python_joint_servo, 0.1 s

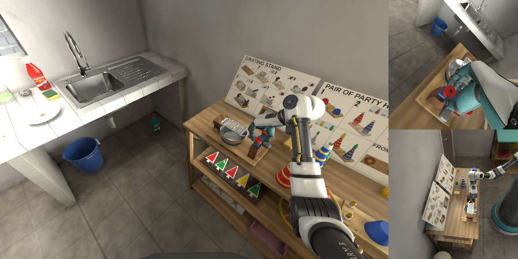R joints 39 20 87 50 -100 -45, 564 -274 138, 1 0 -100, 57 82 0, 25, tips 15 22 124, 24 62 126, 6 62 125, -10 40 66, -22 39 59. Torso joints 353. Base. Head -1 43. Camera 93 -5 657, 71 -1 -70, -1 -100 0
arm.servo_j([0.682, 0.349, 1.518, 0.865, -1.742, -0.780])
arm.gripper.move(0.025)
arm.move_thumb(0.015, 0.022, 0.124)
arm.move_index(0.024, 0.062, 0.126)
arm.move_middle(0.006, 0.062, 0.125)
arm.move_ring(-0.010, 0.040, 0.066)
arm.move_little(-0.022, 0.039, 0.059)
torso.move(0.353)
base.move(0.000, 0.000, 0.000)
head.move(-0.010, 0.742)

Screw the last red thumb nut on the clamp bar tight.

arm.servo_j([0.567, 0.299, 1.698, 0.595, -1.627, -0.366])
arm.gripper.move(0.022)
arm.move_index(0.024, 0.060, 0.125)
arm.move_middle(0.006, 0.059, 0.125)
arm.move_ring(-0.010, 0.040, 0.065)
arm.move_little(-0.021, 0.039, 0.059)
